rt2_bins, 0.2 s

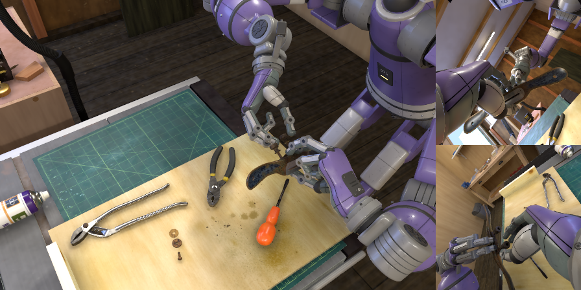R 507 101 1065, -1 94 -34, 94 -10 -32, 22, tips 15 29 124, 24 65 126, 6 65 125, -10 40 66. L 522 164 1052, 26 -84 -49, 25 54 -80, 25, tips 16 -29 124, 24 -68 125, 6 -70 125, -10 -43 55. Camera 892 459 1618, -37 -55 -75, -84 55 1

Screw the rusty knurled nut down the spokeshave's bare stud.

0 128 128 129 126 128 128 223 128 131 128 128 123 128 128 124 128 128 128 128 128 128 128 128 128 128 229 128 128 128 128 128 128 128 128 128 128 128 128
